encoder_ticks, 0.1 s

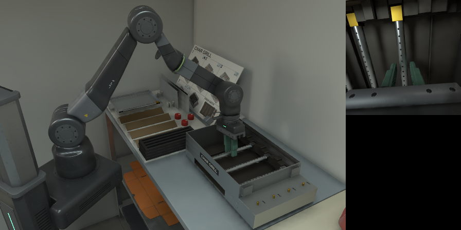R joints 44 48 78 -11 53 -8, 397 -467 930, -8 -14 -99, 49 85 -16, 28. Torso joints 485. Base. Camera -492 -814 1603, 72 49 -48, 55 -83 -2
2552,2593,2931,1921,2648,1961,28,485,0,0,2048

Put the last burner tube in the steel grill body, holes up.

2550,2577,2926,1924,2668,1958,28,485,0,0,2048
